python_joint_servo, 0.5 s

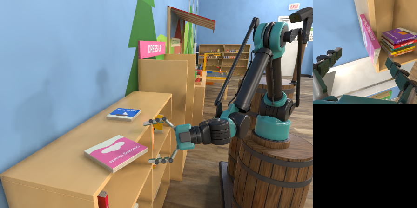R joints 33 35 143 -76 43 16, 775 -605 945, 26 -95 -16, 39 26 -88, 116. Camera 1343 -415 1276, -92 -25 -30, -26 97 0
arm.servo_j([0.573, 0.612, 2.497, -1.330, 0.749, 0.288])
arm.gripper.move(0.116)

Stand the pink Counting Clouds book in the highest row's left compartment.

arm.servo_j([0.649, 0.663, 2.660, -1.430, 0.494, 0.041])
